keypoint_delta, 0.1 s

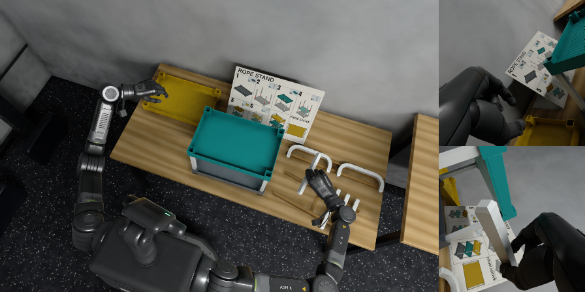R 375 1235 433, -4 58 81, -65 -63 42, 4, tips 15 32 124, 16 58 125, 6 44 65, -9 41 57, -21 41 52. L -247 1131 732, 48 86 17, -82 50 -26, 12, tips 15 -28 124, 15 -66 125, 6 -44 74, -10 -40 66, -22 -39 60. Base. Camera 1437, 0 91 41, 100 0 0

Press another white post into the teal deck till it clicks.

R478460526469480514482479509t501511497i501489497m500500499r499501499l500500499 L500500500504498501496502499t500500500i500500500m500501499r500500500l500500500 B500500500
